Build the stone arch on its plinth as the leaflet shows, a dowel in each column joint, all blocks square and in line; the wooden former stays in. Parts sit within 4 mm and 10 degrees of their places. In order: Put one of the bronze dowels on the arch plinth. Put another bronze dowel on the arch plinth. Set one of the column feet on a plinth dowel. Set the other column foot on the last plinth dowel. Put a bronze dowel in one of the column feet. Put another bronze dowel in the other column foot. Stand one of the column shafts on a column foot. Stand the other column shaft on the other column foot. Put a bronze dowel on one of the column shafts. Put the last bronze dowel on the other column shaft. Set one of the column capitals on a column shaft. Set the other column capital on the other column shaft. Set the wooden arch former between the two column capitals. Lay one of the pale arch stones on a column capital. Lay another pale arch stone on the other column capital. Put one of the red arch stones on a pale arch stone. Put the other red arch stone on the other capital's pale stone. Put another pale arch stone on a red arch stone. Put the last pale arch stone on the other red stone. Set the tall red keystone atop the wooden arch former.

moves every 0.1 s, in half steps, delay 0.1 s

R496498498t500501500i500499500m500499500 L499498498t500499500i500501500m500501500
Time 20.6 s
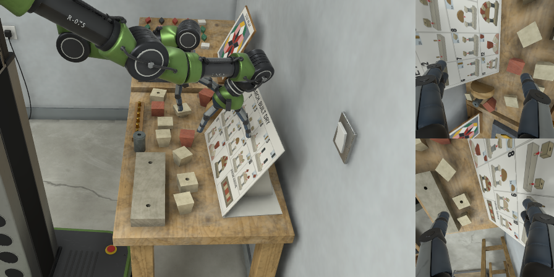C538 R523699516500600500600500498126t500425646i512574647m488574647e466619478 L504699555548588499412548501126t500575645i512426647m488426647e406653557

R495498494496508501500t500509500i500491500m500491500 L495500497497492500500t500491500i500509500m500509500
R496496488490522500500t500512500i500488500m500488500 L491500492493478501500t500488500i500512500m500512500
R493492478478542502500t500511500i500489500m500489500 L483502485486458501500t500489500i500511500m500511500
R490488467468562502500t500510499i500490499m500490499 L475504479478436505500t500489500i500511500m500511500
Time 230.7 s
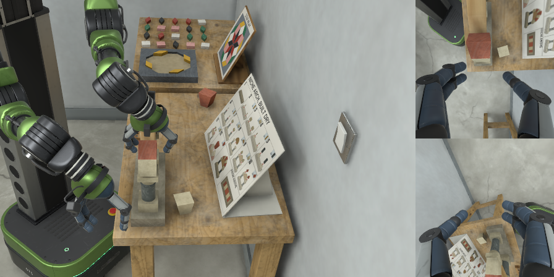C538 R454689410520597490405522520060t500461645i512538646m488538646e377665486 L472679466500596527600503492065t500541645i512460646m488460647e433631536

hold
hold
hold
L498498504 B503497500
B511488500
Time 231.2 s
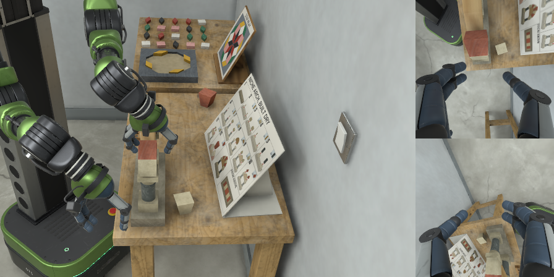C538 R454689410520597490404522520060t500461645i512538646m488538646e377665486 L473678465501596527600502490065t500541645i512460646m488460647e432631536

B519479501
B521477501
B515484500
hold
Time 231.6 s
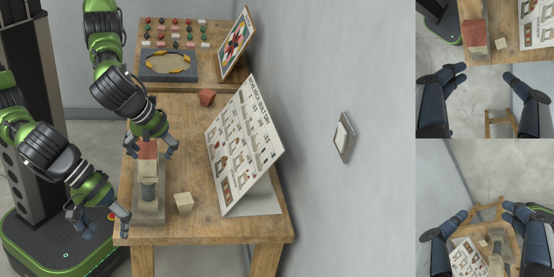C538 R455690400520598490404521520060t500461645i512538646m488538646e378665475 L474679455501596527600502491065t500541645i512460646m488460647e434630525

hold
hold
hold
hold
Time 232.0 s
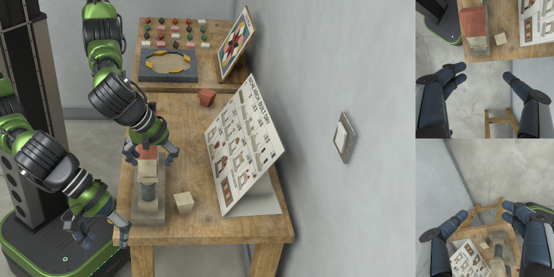C538 R455688401520597489404522520060t500461645i512538646m488538646e378665476 L474678456501597526600502491065t500541645i512460646m488460647e434632526

hold
hold
hold
hold
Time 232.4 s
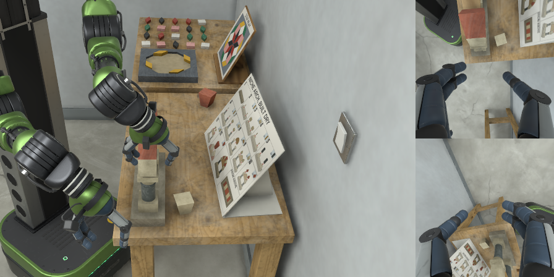C538 R455690399520598490404522520060t500461645i512538646m488538646e378665475 L474679454501596527600502491065t500541645i512460646m488460647e434631525

hold
hold
hold
hold
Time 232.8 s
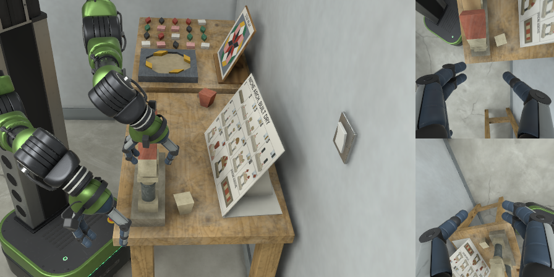C538 R455689400520597490404522520060t500461645i512538646m488538646e378665475 L474678455501596526600502491065t500541645i512460646m488460647e434631525

hold
L505504506494484502500
L511512511489468506500
L522526515482440509500
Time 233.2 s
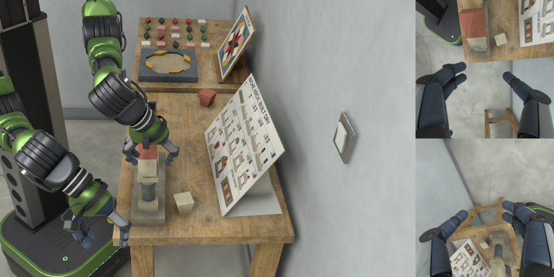C538 R455689399520597490404522520060t500461645i512538646m488538646e378665475 L474678454500597526600502492065t500541645i512460646m488460647e434631525

L529536518479420512500
L535544518477404513500
L536546520478396515500
L537548522481392515500
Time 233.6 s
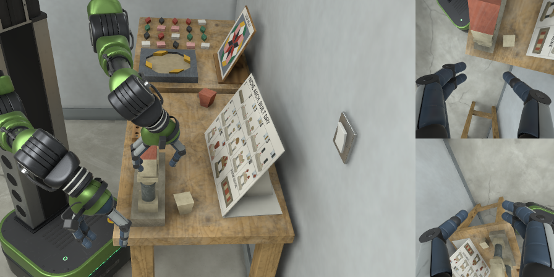C538 R455689399520597490404522520060t500461645i512538646m488538646e378665475 L478684456486598512594509533065t500541645i512460646m488460647e442628526

L536546523483390514500
L537546524487388513500
L535546526490388513500
L534544527493388513500
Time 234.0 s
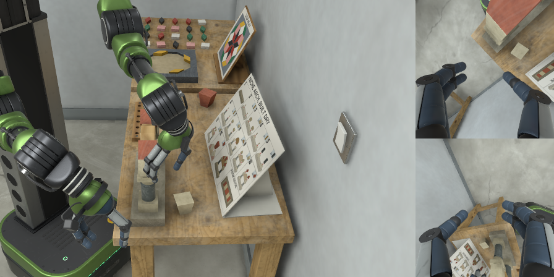C538 R455689399520597490404522520060t500461645i512538646m488538646e378665475 L484692458478597492560520578065t500542645i512460646m488460647e450625528

L531542526496388514500
L529542528500388516500
L527540527502388516500
L526538530505388516500
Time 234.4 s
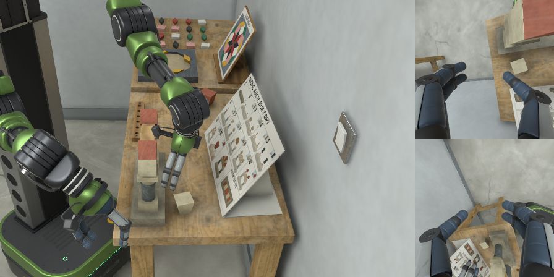C538 R455689399520597490404522520060t500461645i512538646m488538646e378665475 L488698460480595478512525596065t500542645i512460646m488460647e455625530

L522536531508390517500
L520534532512390519500
L520530532515390519500
L518528532518390519500
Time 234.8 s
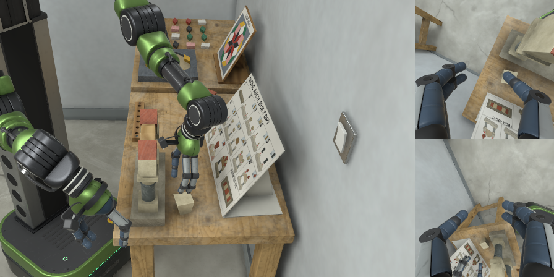C538 R455689399520597490404522520060t500461645i512538646m488538646e378665475 L492705463487595471455520587065t500542645i512460646m488460647e461626534

L514528534520392520500
L512526534523392520500
L510524533525392521500
L506524533527392522500
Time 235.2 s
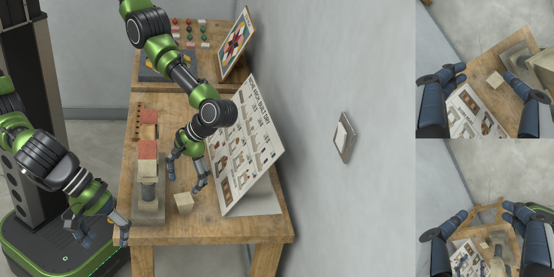C538 R455689399520597490404522520060t500461645i512538646m488538646e378665475 L496710468494597476410505542065t500542645i512460646m488460647e464632540

L506524533529394523500
L502524532529394523500
L502524532530394525500
L499526531530394525500
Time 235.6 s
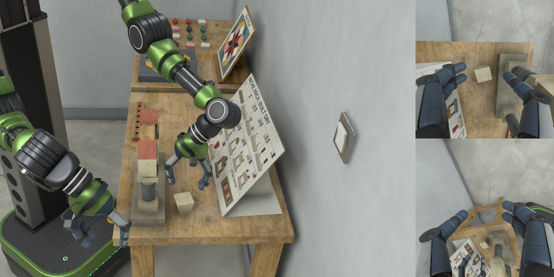C538 R455689399520597490404522520060t500461645i512538646m488538646e378665475 L497714472493599488401491487065t500542645i512460646m488460647e463639546

L498526530529394528500
L498526530529394528500
L497528528528396529500
L495530527528396529500
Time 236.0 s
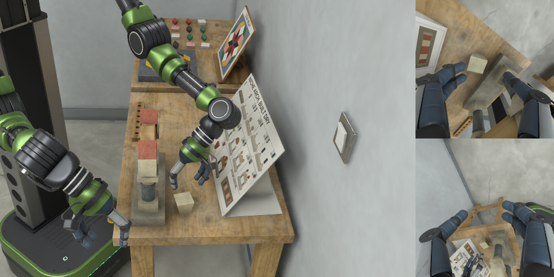C538 R455689399520597490404522520060t500461645i512538646m488538646e378665475 L497718476485599496421486440065t500542645i512460646m488460647e462645551

L497532525526396530500
L497534525525394531500
L497536525523394533500
L496542524522396534500
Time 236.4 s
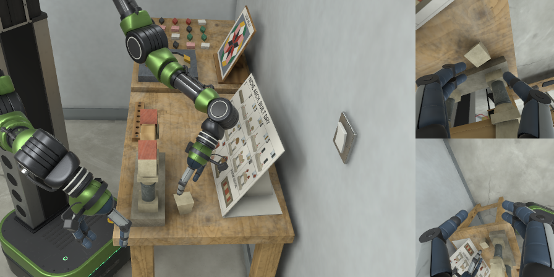C538 R455689399520597490404522520060t500461645i512538646m488538646e378665475 L497724480468595498474489404065t500542645i512460646m488460647e458654559

L497544522518402532500
L498546517513422526500
L499544511508448517500
L498532507503472508500
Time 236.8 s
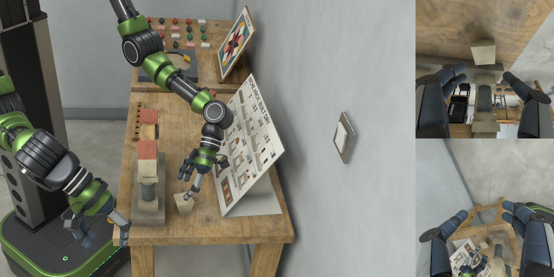C538 R455689399520597490404522520060t500461645i512538646m488538646e378665475 L496730483456589488523498403065t500542645i512460646m488460647e455659565

L498520504
hold
L498502501500498500500
hold
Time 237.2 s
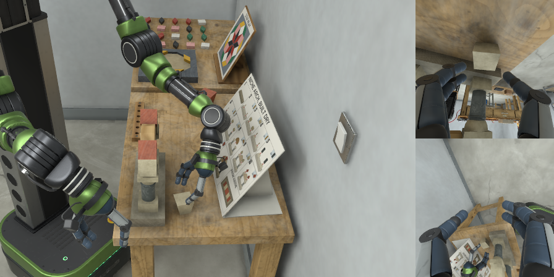C538 R455689399520597490404522520060t500461645i512538646m488538646e378665475 L496734483455588485531500405065t500542645i512460646m488460647e455660565

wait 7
L498496501
hold
hold
hold
L497518502t500496500i500504500m500503500
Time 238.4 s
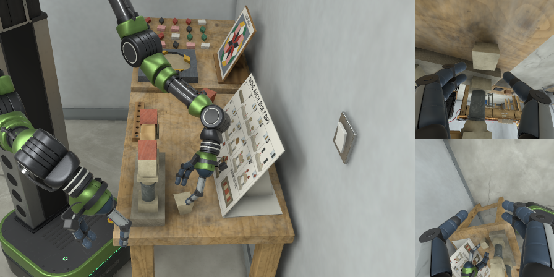C538 R455689399520597490404522520060t500461645i512538646m488538646e378665475 L496734483455588485532500405065t500542645i512460646m488460647e455660565

L495536504i500503500
L494552502499502498500t500497500i500503500m500503500
L496554501t500495500i500504500m500505500
L497550502t500499500i500501500m500501500
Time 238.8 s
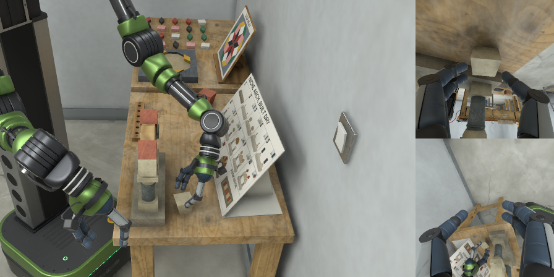C538 R455689399520597490404522520060t500461645i512538646m488538646e378665475 L495740483455588485531500405058t500538645i512463646m488463647e457657563

L498538501
L498524504t500502500
hold
hold
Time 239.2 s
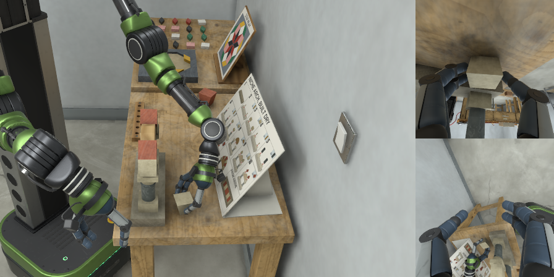C538 R455689399520597490404522520060t500461645i512538646m488538646e378665475 L495746483456588485531500405057t500538645i512463646m488463647e460653560

Lt500496500i500504500m500504500
Lt500495500i500505500m500505500
Lm500505500
Lt500495500i500505500m500505500
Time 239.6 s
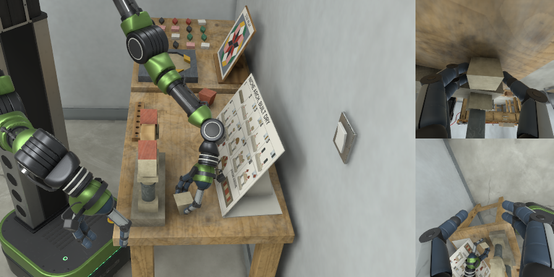C538 R455689399520597490404522520060t500461645i512538646m488538646e378665475 L495746483456588485531500405051t500534645i512467646m488467647e460653560

Lt500495500i500505500m500505500
Lt500499500i500499500m500500499
Lt500495499i500504499m500504499
Lt500489497i500509498m500509498
Lt500484496i500513498m500513498
hold
Li500513497m500513497
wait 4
L498494504
hold
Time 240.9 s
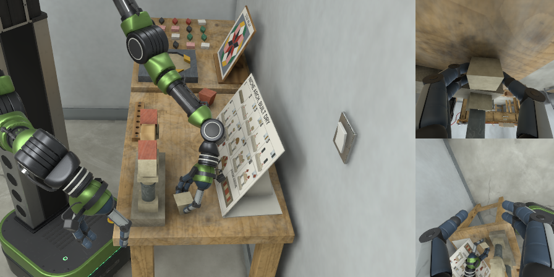C538 R455689399520597490404522520060t500461645i512538646m488538646e378665475 L495746483456588485531500405045t500531645i512469646m488469646e460653560

hold
hold
hold
L497488502
L498476501
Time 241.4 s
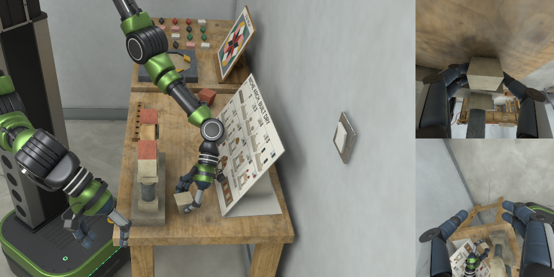C538 R455689399520597490404522520060t500461645i512538646m488538646e378665475 L496746483456589485531500405045t500531645i512469646m488469646e460654560

L504450502501508494500
L512426503500518487500
L532402505499538473500
L549388507499554457500
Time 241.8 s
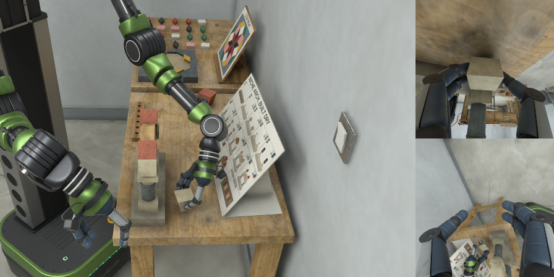C538 R455689399520597490404522520060t500461645i512538646m488538646e378665475 L497739483458590487526499403045t500531645i512469646m488469646e456658563

L567378508500566444500
L576376509501570436500
L581374510504570431500
L581374510506568429500
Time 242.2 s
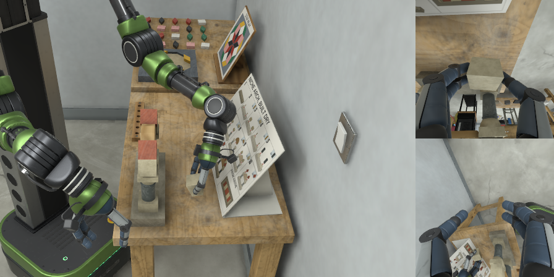C538 R455689399520597490404522520060t500461645i512538646m488538646e378665475 L507721484483599497492496400045t500531645i512469646m488469646e456658563

L580374511507564428500
L577380511510560431500
L565398512510548441500
L549422510508536455500
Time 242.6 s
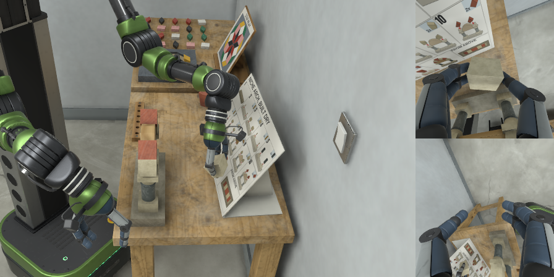C538 R455689399520597490404522520060t500461645i512538646m488538646e378665475 L520703485521598500460509409045t500531645i512469646m488469646e455658562

L529450508506522472500
hold
hold
L501494502
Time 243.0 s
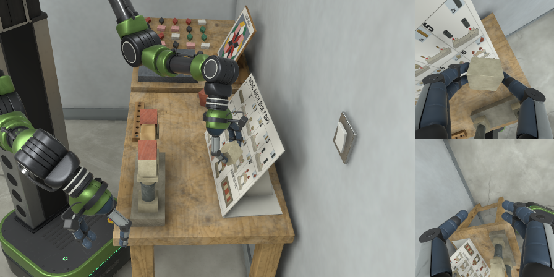C538 R455689399520597490404522520060t500461645i512538646m488538646e378665475 L526695486536593500451518415045t500531645i512469646m488469646e455658562

hold
hold
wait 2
L500500503
hold
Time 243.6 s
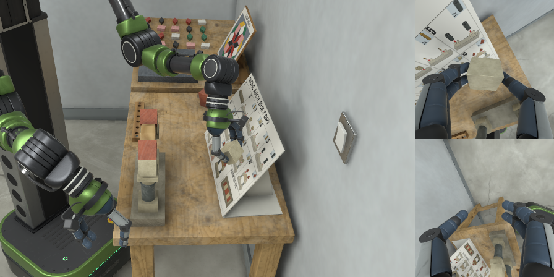C538 R455689399520597490404522520060t500461645i512538646m488538646e378665475 L526695486536593500451519415045t500531645i512469646m488469646e455657562

hold
hold
hold
B497503500
B489512499
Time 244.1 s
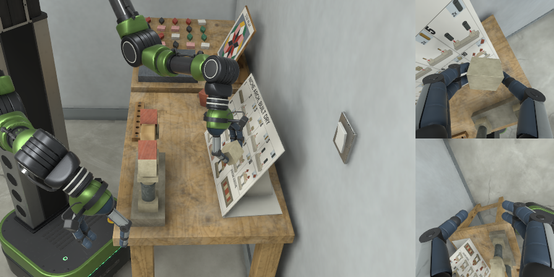C538 R455689399520597490404522520060t500461645i512538646m488538646e378665475 L526696486536593500451519415045t500531645i512469646m488469646e455657562

B481521497
B479524497
B484518498
hold
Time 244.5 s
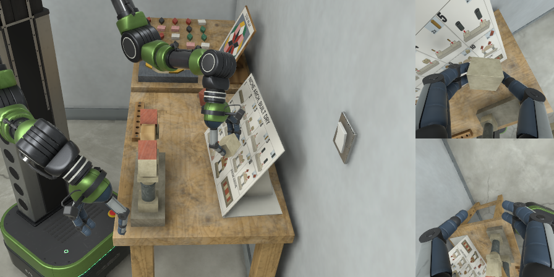C538 R453689410520597490405522521060t500461645i512538646m488538646e376666484 L524695496536593500450519415045t500531645i512469646m488469646e454658571

hold
hold
hold
hold
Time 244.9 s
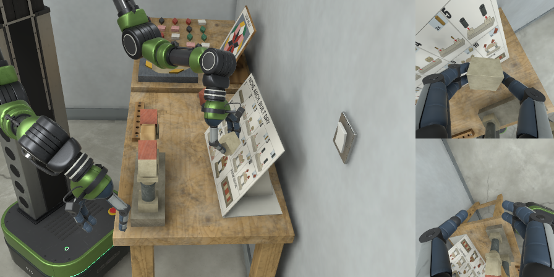C538 R453690409520598490405521521060t500461645i512538646m488538646e376665486 L525696495536593500450519416045t500531645i512469646m488469646e454657572

hold
hold
hold
hold
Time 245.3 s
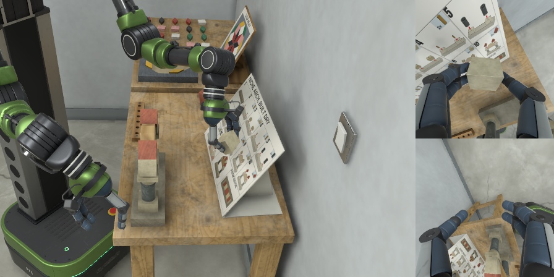C538 R453689411520597489405522521060t500461645i512538646m488538646e376665487 L524695497536593499450519415045t500531645i512469646m488469646e454658573

hold
hold
hold
hold
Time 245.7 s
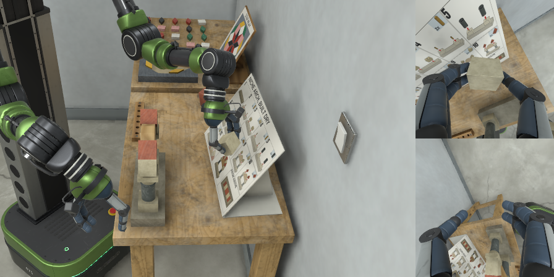C538 R453689410520597490405522521060t500461645i512538646m488538646e376665487 L524696496536593500450519416045t500531645i512469646m488469646e454657573

hold
L492494503502514493500
L484492500504530486500
L472486499509556475500
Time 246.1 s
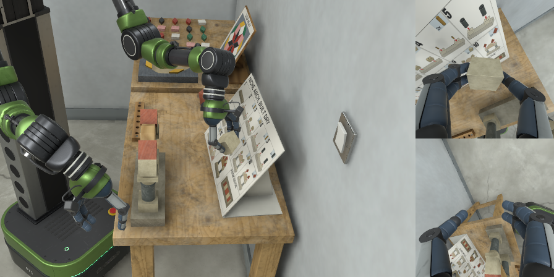C538 R453689410520597490405522521060t500461645i512538646m488538646e376665487 L524695497538592499446521418045t500531645i512469646m488469646e453658573

L460482498512574467500
L453480501515588460500
L452476500517596456500
L450476501517598456500
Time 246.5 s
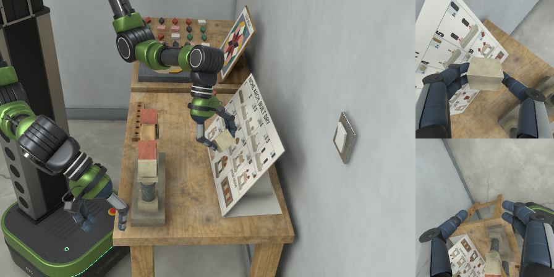C538 R453689410520597490405522521060t500461645i512538646m488538646e376665487 L518692496552584486423538448045t500531645i512469646m488469646e447662576

L449476500518600455500
L449476500518600455500
L447476501520600454500
L448476502520598454500
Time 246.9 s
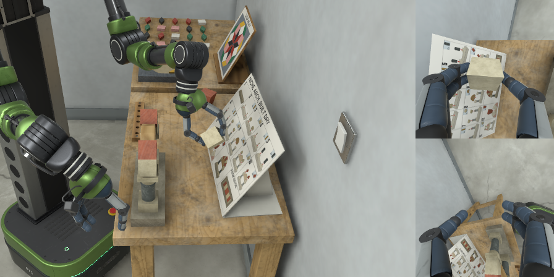C538 R453689410520597490405522521060t500461645i512538646m488538646e376665487 L511689495558573463421561496045t500531645i512469646m488469646e441667580

L448474502520598454500
L448474502520598454500
L448472502523598454500
L448472502524598453500
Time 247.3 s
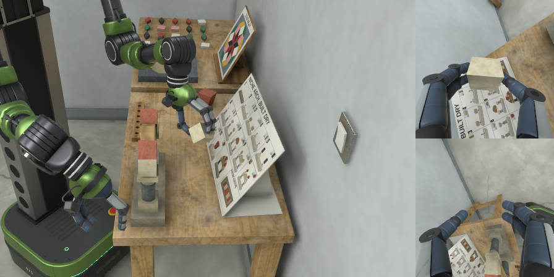C538 R453689410520597490405522521060t500461645i512538646m488538646e376665487 L503685494550564442447576539045t500531645i512469646m488469646e437670583

L448472502524598453500
L448470502527598453500
L447470504528596455500
L447468504531596455500
